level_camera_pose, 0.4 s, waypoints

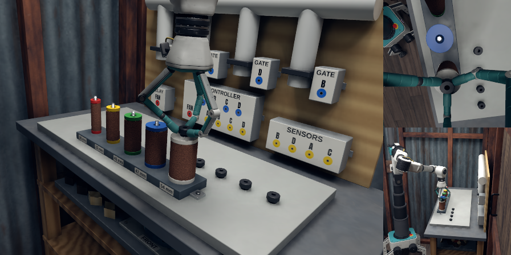R 1 224 556, 0 100 0, 99 0 14, 20, tips 0 -16 166, 14 8 166, -14 8 167. Base. Camera 1196, 2 32 95, 100 -7 0
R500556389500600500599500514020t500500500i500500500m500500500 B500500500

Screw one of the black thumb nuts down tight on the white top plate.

R500556389500600500559500419005t500510494i487493493m511491493
